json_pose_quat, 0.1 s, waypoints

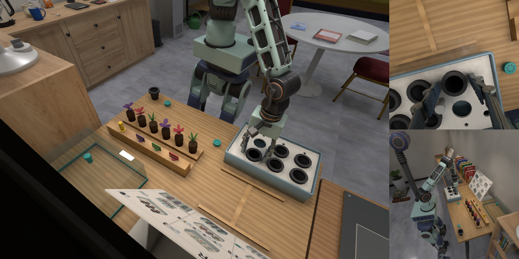R 342 407 85, 0 0 -100, 14 -99 0, 67. Camera 812 505 644, -53 -43 -73, -65 76 3
{"arm": {"position": [0.342, 0.407, 0.085], "rotation": [0.001, -0.997, -0.072, 0.000], "gripper": 0.067}}

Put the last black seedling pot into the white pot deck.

{"arm": {"position": [0.341, 0.397, 0.108], "rotation": [0.003, -0.997, -0.073, -0.001], "gripper": 0.074}}
